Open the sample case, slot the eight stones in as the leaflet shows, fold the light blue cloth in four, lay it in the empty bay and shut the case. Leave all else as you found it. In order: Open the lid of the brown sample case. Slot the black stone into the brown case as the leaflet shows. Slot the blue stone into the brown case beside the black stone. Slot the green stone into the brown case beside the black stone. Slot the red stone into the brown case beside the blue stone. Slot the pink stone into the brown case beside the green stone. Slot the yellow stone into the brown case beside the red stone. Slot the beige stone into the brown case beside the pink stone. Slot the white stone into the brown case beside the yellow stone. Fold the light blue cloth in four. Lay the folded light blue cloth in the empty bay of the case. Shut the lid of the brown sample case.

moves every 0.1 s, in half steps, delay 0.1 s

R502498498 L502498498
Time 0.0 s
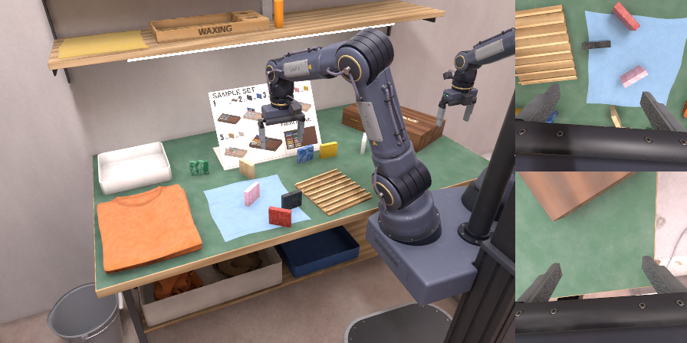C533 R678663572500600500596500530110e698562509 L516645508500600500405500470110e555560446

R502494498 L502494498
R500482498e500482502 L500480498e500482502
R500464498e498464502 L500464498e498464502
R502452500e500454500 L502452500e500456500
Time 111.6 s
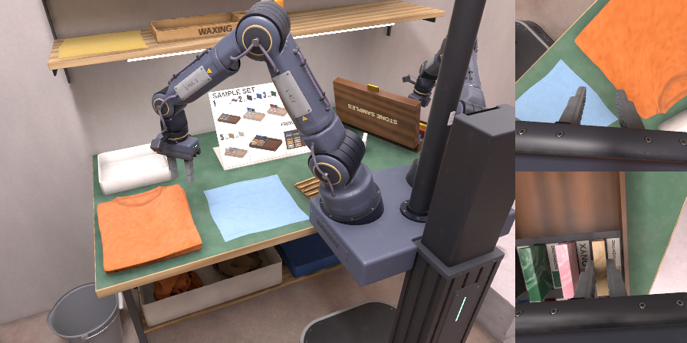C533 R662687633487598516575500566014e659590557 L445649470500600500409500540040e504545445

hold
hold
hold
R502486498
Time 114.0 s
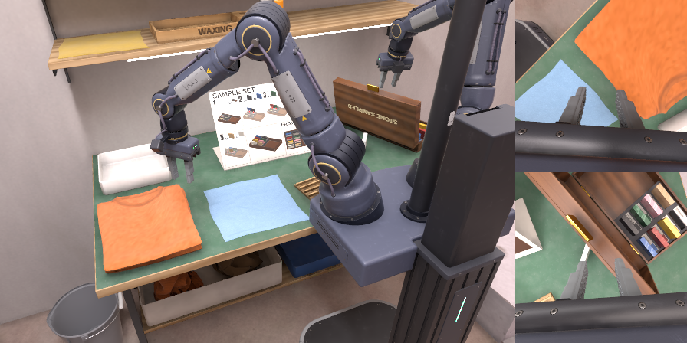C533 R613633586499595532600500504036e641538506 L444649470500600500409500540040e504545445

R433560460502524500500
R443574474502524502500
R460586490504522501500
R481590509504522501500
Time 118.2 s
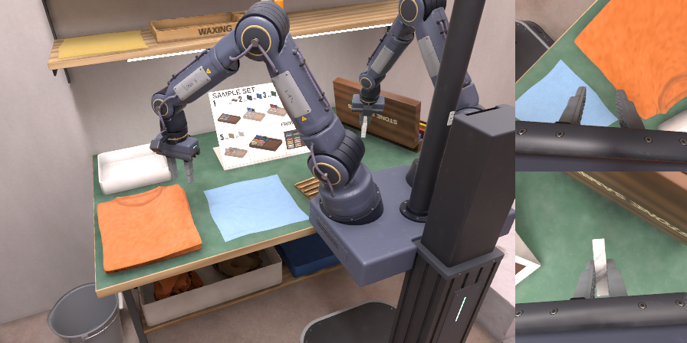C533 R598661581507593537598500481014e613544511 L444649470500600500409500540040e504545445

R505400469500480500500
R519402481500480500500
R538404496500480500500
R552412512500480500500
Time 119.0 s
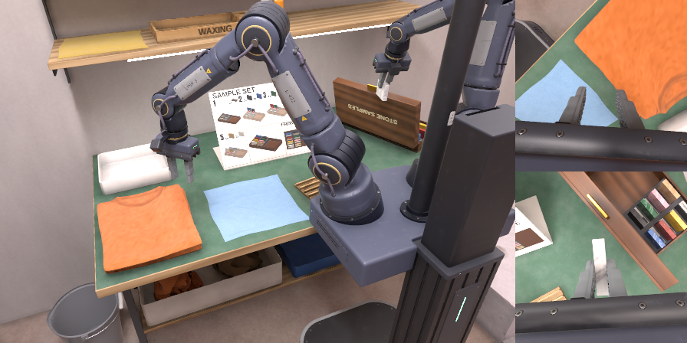C533 R615625581495593537599500512014e653537497 L444649470500600500409500540040e504545445

R589486549502480500500
R589502549502480500500
R589518549500480500500
R587532549500480500500
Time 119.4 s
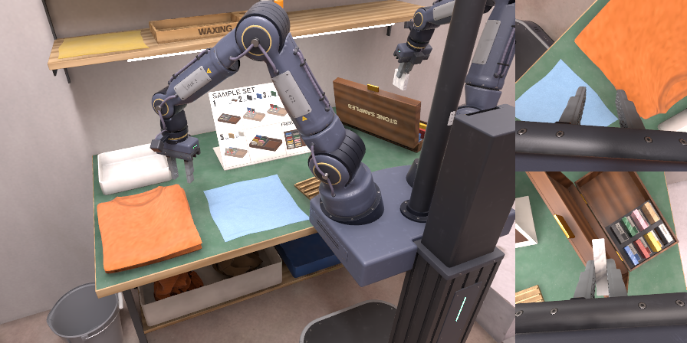C533 R634623591489593536596501527014e655538501 L444649470500600500409500540040e504545445

R582544546502480500500
R577552541502478500500
R573558539502478498500
R571564540502480498500
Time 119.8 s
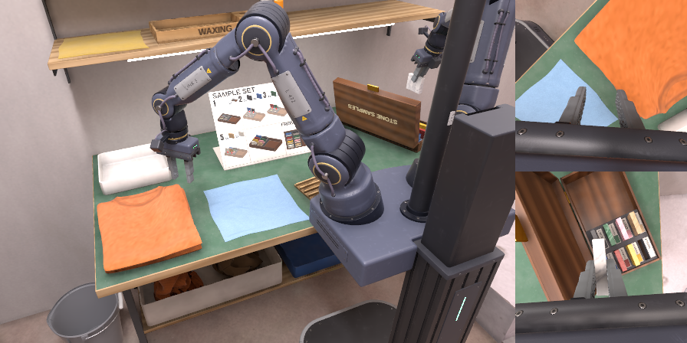C533 R651634601484593534591501542014e654543515 L444649470500600500409500540040e504545445

R566566536502480500500
R566570534500478500500
R562574533500480500500
R559576531502480500500
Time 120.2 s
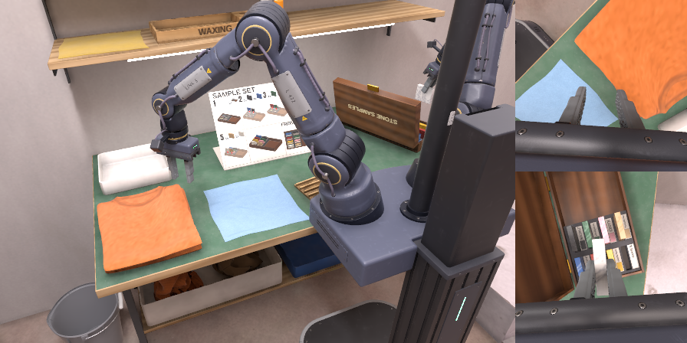C533 R666649610479593531583501556014e659554531 L445649470500600500409500540040e504545445

R553578528502482500500
R542582522500486500500
R526578512500492500500
R511566504e507542531
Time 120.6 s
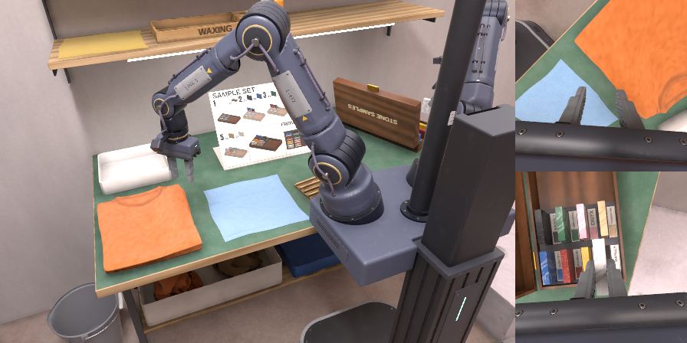C533 R676668616475593528576501565014e667568542 L445649470500600500409500540040e504545445

R502550500
R500538498
R500518498
hold
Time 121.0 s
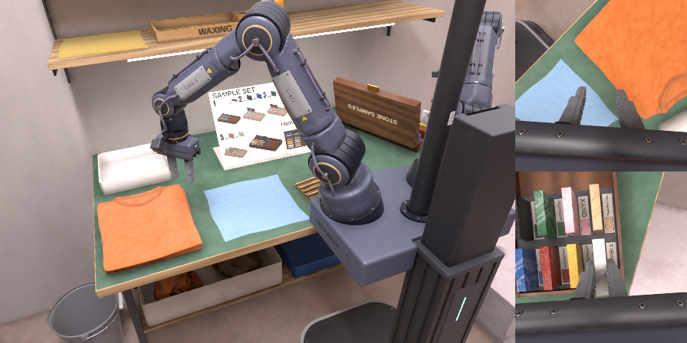C533 R677678616475593528576501565014e667573546 L445649470500600500409500540040e504545445

hold
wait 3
R500496498
R497496496
hold
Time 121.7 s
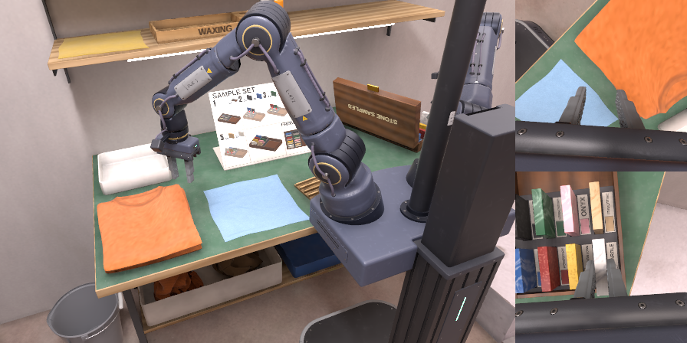C533 R677678616475593528576500565014e667573546 L445649470500600500409500540040e504545445

R500498498
hold
hold
R500504500502500500500
R500512500
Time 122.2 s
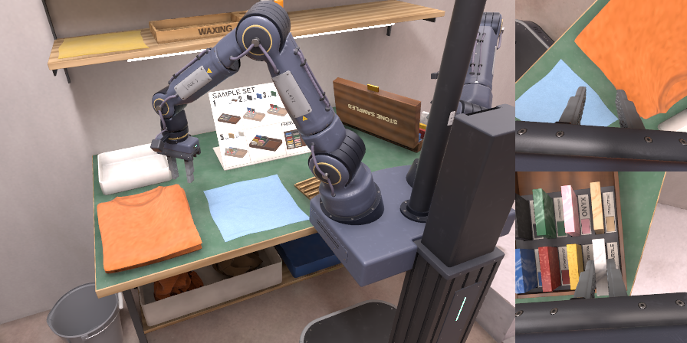C533 R676679616475593529576500565014e667573546 L445649470500600500409500540040e504545445

R500514498
R502514498
R502516498
R500522498
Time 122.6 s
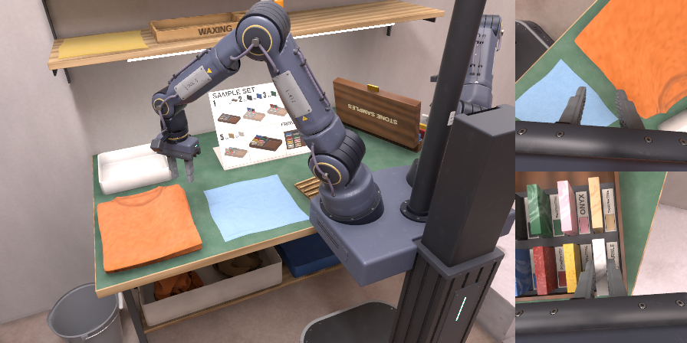C533 R677683616475592529576500565014e668575547 L445649470500600500409500540040e504545445

R500522498
R500520498
hold
R502502498
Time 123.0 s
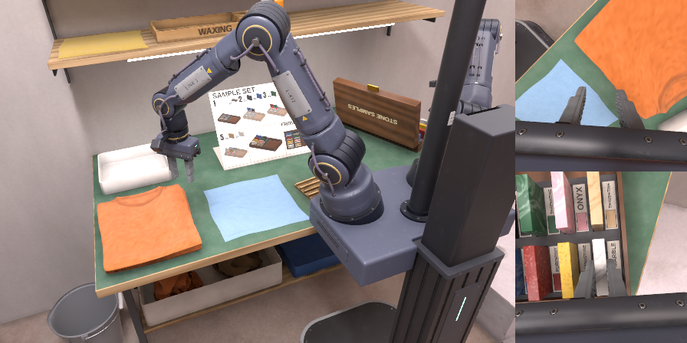C533 R676687616475593529576500566014e669578548 L445649470500600500409500540040e504545445

hold
hold
R500500498500500502522 L514506514500508500500
R500498498 L531516532500516500500
R500478498 L546524550500524500500
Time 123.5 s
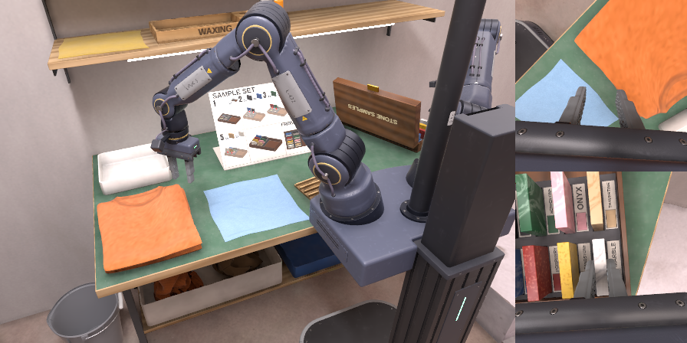C533 R676687616475592529576500565014e669578548 L447651472500600500410500544040e504545445

R500452498500498500525 L554528562500530500500
R491430495 L559532566500532500500
R480418489500496498500 L563534569500532500500
R466412479497492496500 L561532569500532500500
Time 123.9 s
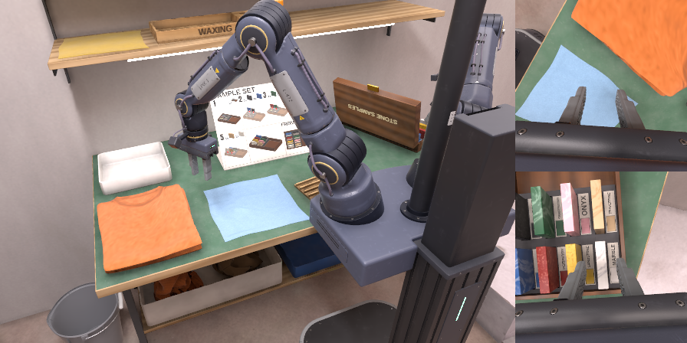C533 R675676616475592529575500566040e666569543 L459657486500600500423500563040e503546450

R451412471497488496500 L561532569502534500500
R440414467495484497500 L561534569502534500500
R436418463495484497500 L564534571500534500500
R431422462495484497500 L564534573500534500500
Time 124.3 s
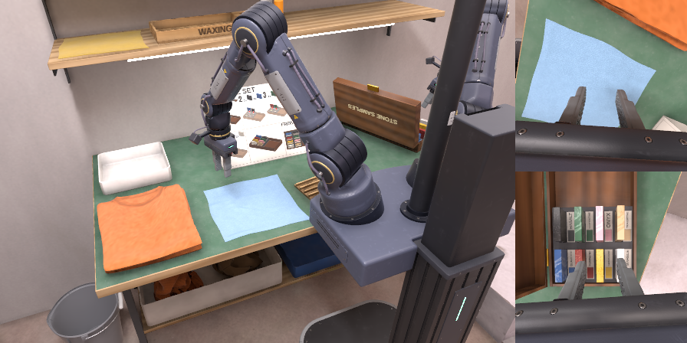C533 R664657610475594524568500573040e660556533 L473665502499600500441500581040e501548459

R429424460495484497500e470454450 L563534569500532500500
R427428459497484496500e474460449 L554542560502528498500
R427434459497484496500 L539548545502522498500
R422438455495484497500 L524546525500514500500
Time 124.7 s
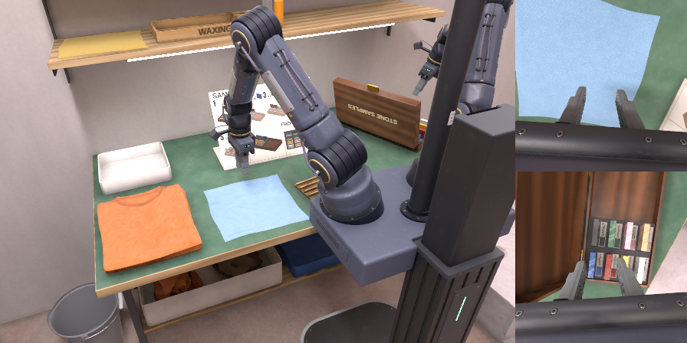C533 R648641602475595519559499581040e655546521 L485674516500600500461500592040e499554471

R416444454495484497500 L512536510
R413462451497486496500 L502518500
R409480447497486496500
R409494447497484496500
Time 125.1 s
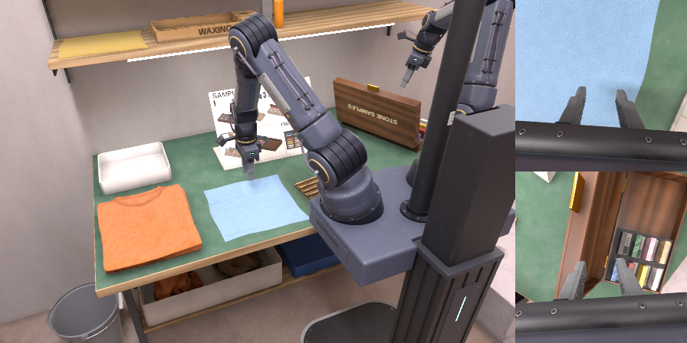C533 R629631592476596514550500587040e653542512 L488680519500600499465501594040e498557476

R409508449497484496500
R409526451497484496500
R416544456497486496500
R423560461497486496500
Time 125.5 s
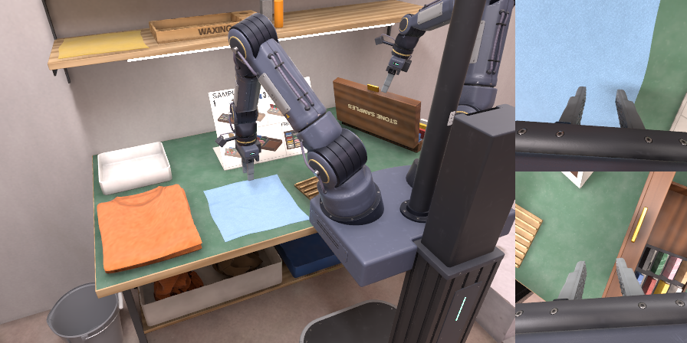C533 R609635581478597510539500592040e648541512 L488680519500600500465500594040e498557476

R428570469499484496500
R437574475499486496500e441516539
R448572478499488496500e441520539
R464556487500490498500e458518531
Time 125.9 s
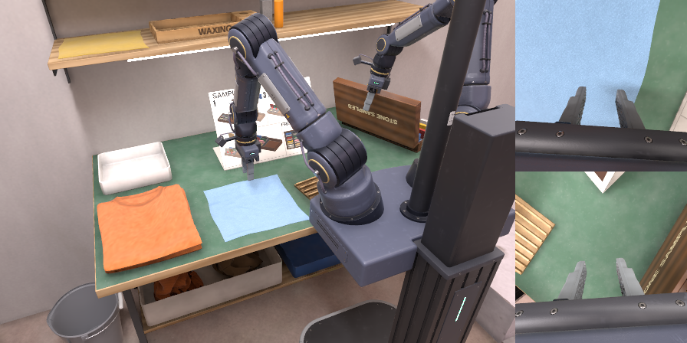C533 R594651575481598506529500596040e636544521 L487680519500600500465500594040e498556476

R478536491500494500500e473516522
R491518495e488508512
Re497504505
hold
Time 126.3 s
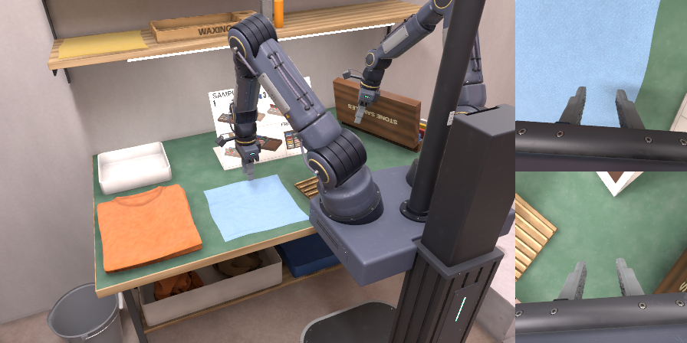C533 R589658574481598505525500597040e632546524 L487680518500600500465500594040e498556476

hold
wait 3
R504498499500498500500
hold
hold
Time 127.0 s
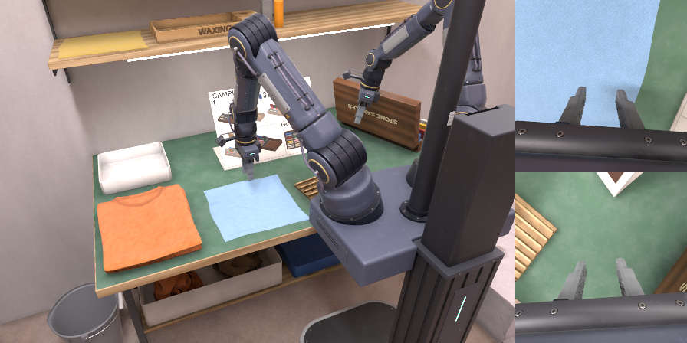C533 R590658574481598505524500597040e632546524 L487680518500600500465500594040e498557476

hold
B498503500
B493513500
R499498496 B486527500
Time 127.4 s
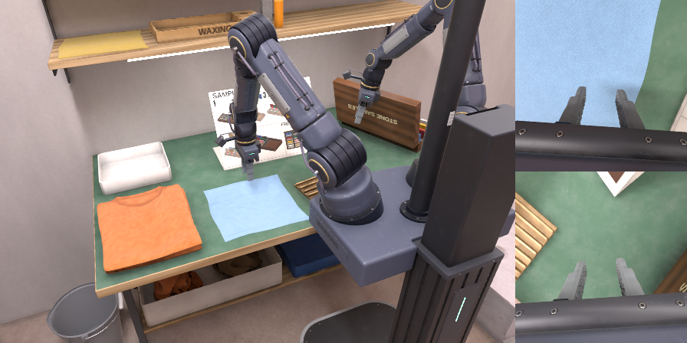C533 R589658573481598505524500597040e631546522 L486680517500600499465501594040e496557474

L495500493 B480539500
B476546500
B475547500
B476545500
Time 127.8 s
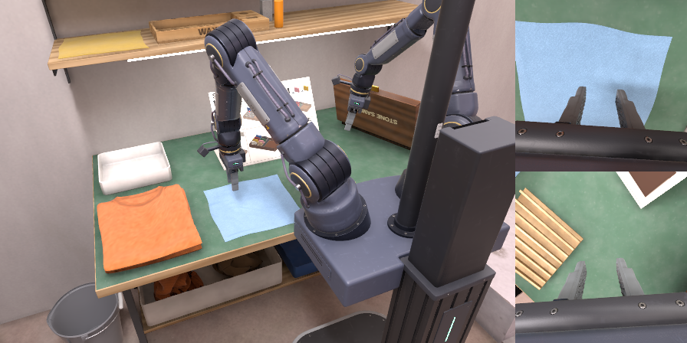C533 R574658556481598505524500597040e617546505 L471680500500600500465500594040e482557457

B480536500
B487524500
B494512500
hold
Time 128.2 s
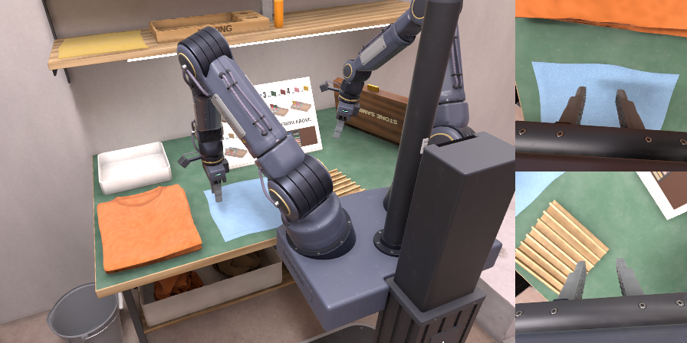C533 R565658546481598505524499597040e608547496 L463680490500600500465500594040e473557448

hold
hold
hold
hold
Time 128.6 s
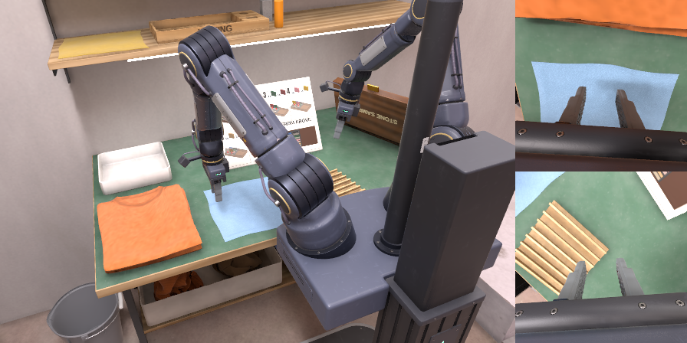C533 R565658546481598505524500597040e608547496 L463680491500600500465500594040e473557448

hold
hold
R483502484500494498500
R463506467499486496500
R444512452499478494500
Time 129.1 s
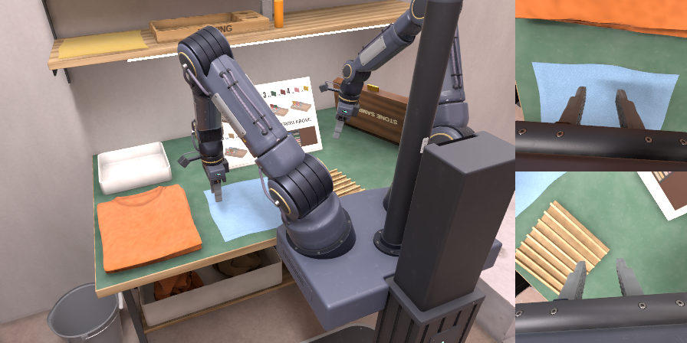C533 R563658544482598504521500598040e606547496 L463680491500600500465500594040e473557448

R430516442499474492500
R423518437498472490500
R421518435498470490500
R423518437501470492500
